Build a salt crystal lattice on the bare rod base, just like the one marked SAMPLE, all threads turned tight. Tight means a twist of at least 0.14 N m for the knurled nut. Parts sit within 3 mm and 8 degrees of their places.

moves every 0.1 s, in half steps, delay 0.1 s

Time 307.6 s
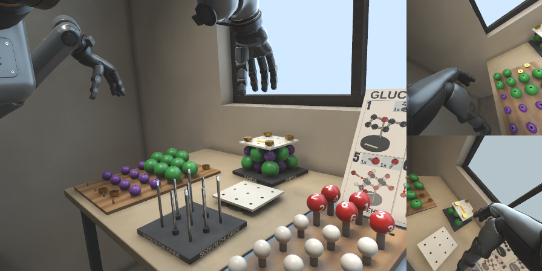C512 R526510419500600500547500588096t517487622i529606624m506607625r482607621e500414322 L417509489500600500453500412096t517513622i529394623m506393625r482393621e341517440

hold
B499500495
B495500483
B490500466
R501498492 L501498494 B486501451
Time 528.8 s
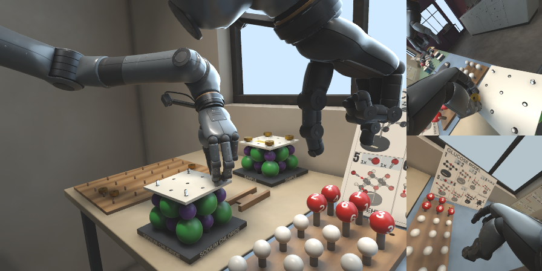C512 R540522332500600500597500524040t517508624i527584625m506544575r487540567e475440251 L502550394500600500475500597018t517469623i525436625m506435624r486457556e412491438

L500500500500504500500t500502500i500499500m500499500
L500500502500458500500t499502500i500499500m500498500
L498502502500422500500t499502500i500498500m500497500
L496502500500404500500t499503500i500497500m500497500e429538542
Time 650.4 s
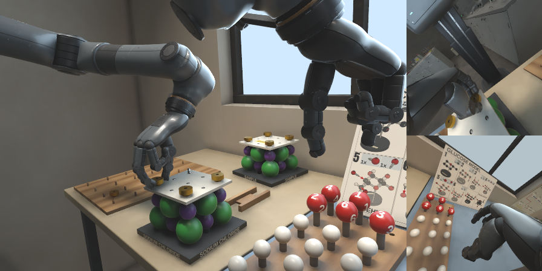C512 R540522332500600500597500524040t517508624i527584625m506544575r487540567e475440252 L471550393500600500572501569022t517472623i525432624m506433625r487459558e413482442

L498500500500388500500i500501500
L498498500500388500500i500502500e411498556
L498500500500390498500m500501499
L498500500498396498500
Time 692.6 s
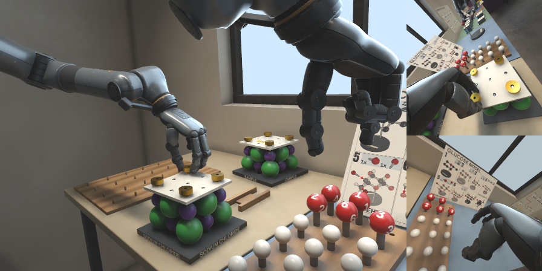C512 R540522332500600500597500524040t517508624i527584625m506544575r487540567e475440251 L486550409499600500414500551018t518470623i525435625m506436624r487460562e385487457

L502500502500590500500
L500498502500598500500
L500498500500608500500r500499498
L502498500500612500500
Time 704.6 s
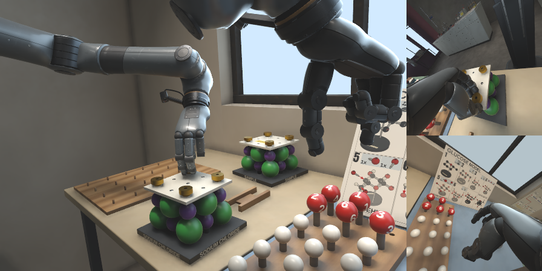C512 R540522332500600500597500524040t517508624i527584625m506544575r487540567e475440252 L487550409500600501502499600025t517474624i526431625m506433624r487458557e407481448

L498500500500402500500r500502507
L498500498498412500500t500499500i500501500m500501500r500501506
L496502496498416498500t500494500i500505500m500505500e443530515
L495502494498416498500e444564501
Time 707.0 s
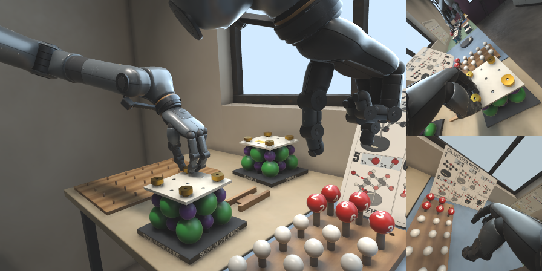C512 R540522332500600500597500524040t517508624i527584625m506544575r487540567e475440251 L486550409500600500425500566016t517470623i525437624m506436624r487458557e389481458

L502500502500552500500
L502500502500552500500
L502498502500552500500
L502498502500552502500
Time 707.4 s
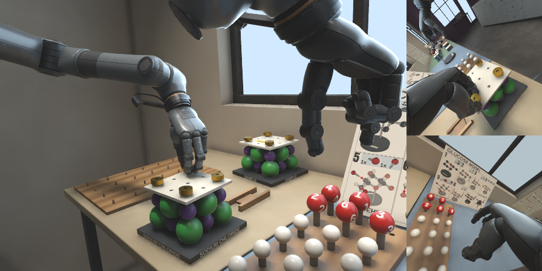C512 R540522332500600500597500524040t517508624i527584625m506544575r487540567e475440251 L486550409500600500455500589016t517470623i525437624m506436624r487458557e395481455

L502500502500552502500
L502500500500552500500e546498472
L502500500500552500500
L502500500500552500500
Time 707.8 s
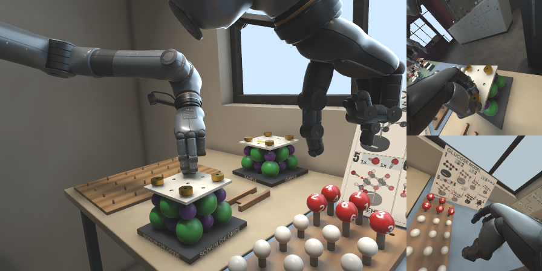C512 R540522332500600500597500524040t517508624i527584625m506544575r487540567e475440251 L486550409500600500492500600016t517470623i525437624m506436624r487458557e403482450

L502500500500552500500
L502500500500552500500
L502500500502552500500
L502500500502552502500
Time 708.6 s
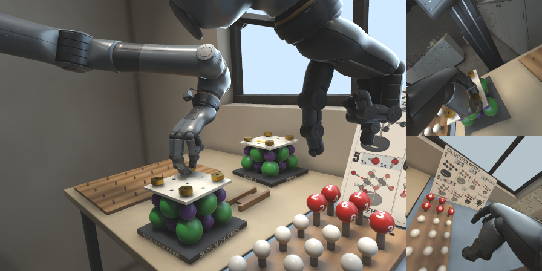C512 R540522332500600500597500524040t517508624i527584625m506544575r487540567e475440251 L486550409500600500563500578016t520469623i525436624m506436624r486458557e421480434

L500500500502538500500
L500500500502526500500
L500500500500490500500
Lt495478491i499513496
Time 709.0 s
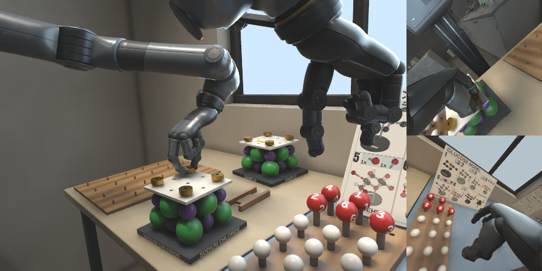C512 R540522332500600500597500524040t517508624i527584625m506544575r487540567e475440252 L486550409500600500582500558016t520468623i525436624m506436624r486457557e425479428

hold
Lm500513494
hold
L500500498500504500500
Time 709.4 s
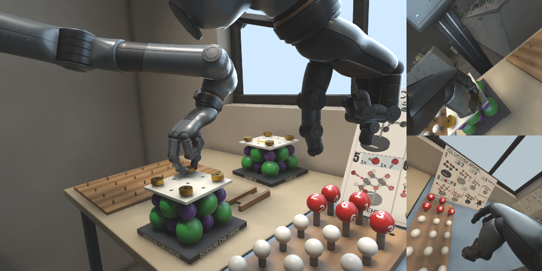C512 R540522332500600500597500524040t517508624i527584625m506544575r487540567e475440252 L486550409500600500577500564016t519468623i525436624m506435624r486457557e424480430

L500500498500510500500t496478492
L500500498500514500500
L502500498500514500500
L502500496500512500500
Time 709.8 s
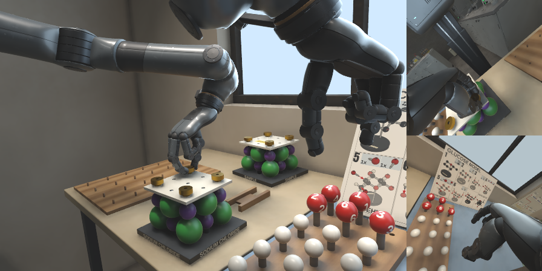C512 R540522332500600500597500524040t517508624i527584625m506544575r487540567e475440252 L486550409500600499580500560016t519469623i525436624m506436624r486457557e424480429

hold
Lt494478491
hold
hold
L500500500500500500500
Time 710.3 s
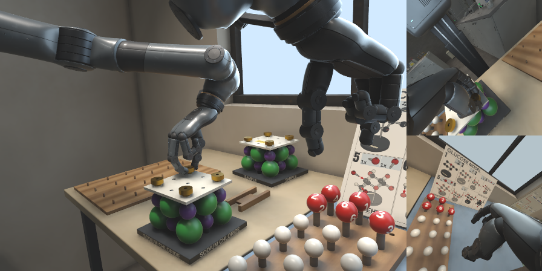C512 R540522332500600500597500524040t517508624i527584625m506544575r487540567e475440252 L486550409500600500582500557016t519469623i525436624m506436624r486457557e425480428

hold
hold
hold
L502500496500500500500t495486495i500508498m500509497
L501498494500498500500t499497499i500502499m500502499
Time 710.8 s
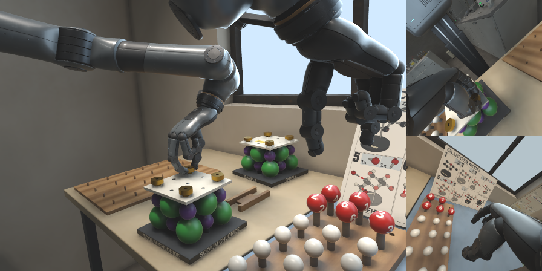C512 R540522332500600500597500524040t517508624i527584625m506544575r487540567e475440251 L486550410500600500582500558016t518469623i525436624m506436624r486457557e425480428

L501498494500498500500t500501500i500499500m500499500
Lt500501500i500499500m500498500
Lt499501500i500498500m500498500
Lt499502500i500498500m500498500
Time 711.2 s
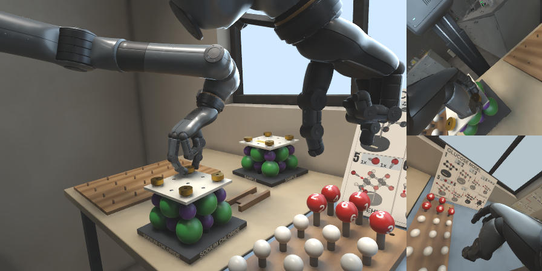C512 R540522332500600500597500524040t517508624i527584625m506544575r487540567e475440251 L486550409500600500581500559021t519471623i525434625m506434624r486457557e425480428

Lt499507500i501493500m500494500r500501502
Lt498509500i501493500m500494500r500502506
Li500495500r500503507
Lt499503500m500498500r500501506
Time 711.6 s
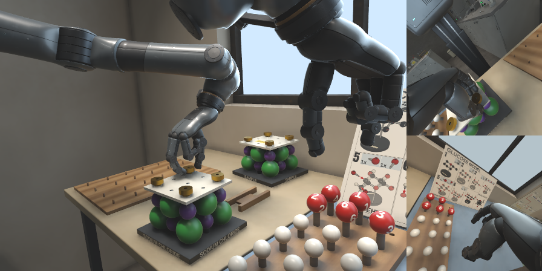C512 R540522332500600500597500524040t517508624i527584625m506544575r487540567e475440251 L487550409500600500581500559034t518479623i526427625m506428624r487459561e425480428

L498502502r500500504
L496502502r500500503
hold
hold
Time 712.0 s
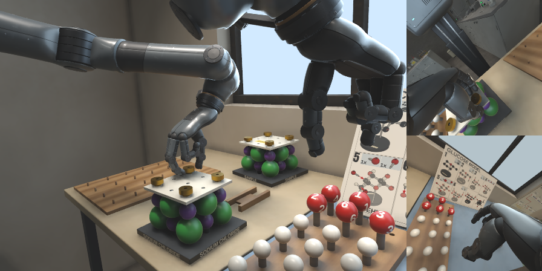C512 R540522332500600500597500524040t517508624i527584625m506544575r487540567e475440251 L486550409500600500581500559037t517480623i526426625m506427624r487460566e425480428

hold
L500480500
L496458498
L486432497
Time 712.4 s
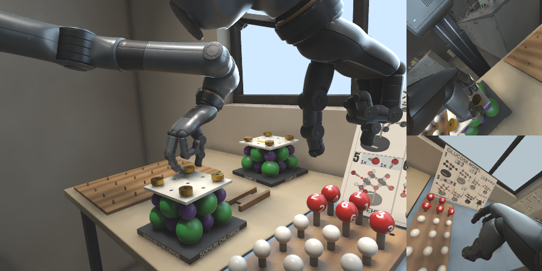C512 R540522332500600500597500524040t517508624i527584625m506544575r487540567e475440251 L486547409500600500581500559037t517480623i526426625m506427624r487460567e424479429

L472414496t500503500i500497500m500497500
L457410494t500508500i501492500m500491500e467450559
L449420490t500511500i501489500m500489500e467440555
L455438492e471456541
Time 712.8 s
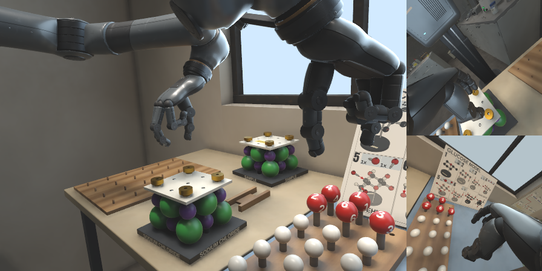C512 R540522332500600500597500524040t517508624i527584625m506544575r487540567e475440252 L479530408501600500581499559047t517485624i526421625m506421624r487460567e419472439

L469458495
L486480497i500499500
hold
hold
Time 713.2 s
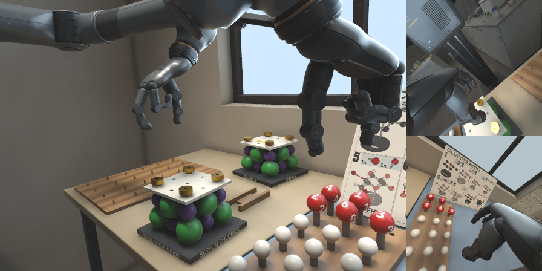C512 R540522332500600500597500524040t517508624i527584625m506544575r487540567e475440251 L474523407501600500581499559059t517491623i527415625m506415624r487460567e414466446

hold
L498500500
hold
hold
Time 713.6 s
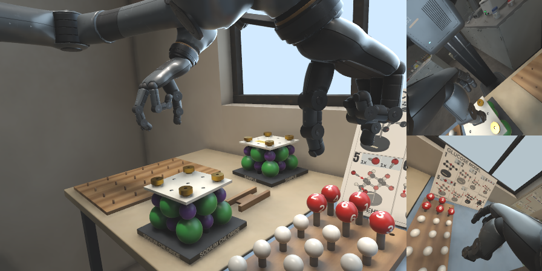C512 R540522332500600500597500524040t517508624i527584625m506544575r487540567e475440251 L474523407501600500581500559060t517492623i527415625m506415624r487460567e414466446

hold
hold
hold
hold
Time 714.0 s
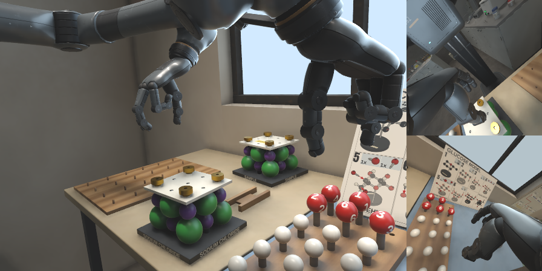C512 R540522332500600500597500524040t517508624i527584625m506544575r487540567e475440251 L474523407500600500581500559060t517492623i527415625m506415624r487460567e414466446

done
